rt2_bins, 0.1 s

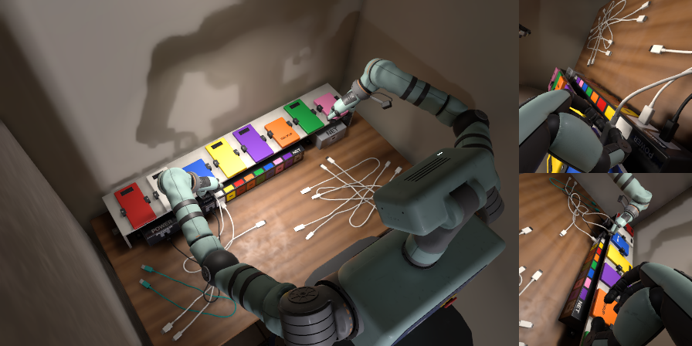R 499 -267 1042, 8 -2 -100, 26 97 0, 11, tips 14 22 90, 14 56 91, 5 37 63. L 578 167 896, 23 -10 -97, 21 98 -5, 1, tips 25 -32 87, 15 -53 93, 6 -38 52. Base. Camera -62 446 2074, 44 -32 -84, -56 -83 2

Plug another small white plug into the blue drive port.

0 128 128 128 128 128 128 219 128 128 128 128 128 128 128 128 128 123 128 128 130 124 142 237 128 128 128 128 128 128 128 128 128 128 128 128
